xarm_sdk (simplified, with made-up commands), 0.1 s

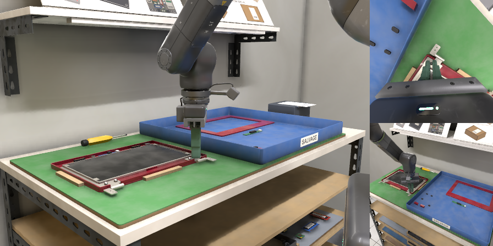R 505 -226 827, 0 0 -100, -32 95 0, 6. Base. Camera 179 532 1064, 42 -89 -20, -91 -42 0
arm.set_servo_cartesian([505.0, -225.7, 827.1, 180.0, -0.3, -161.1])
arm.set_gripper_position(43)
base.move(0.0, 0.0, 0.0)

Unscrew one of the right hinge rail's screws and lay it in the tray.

arm.set_servo_cartesian([505.3, -225.5, 827.3, 180.0, 0.2, -132.0])
arm.set_gripper_position(0)
base.move(0.0, -0.1, 0.0)
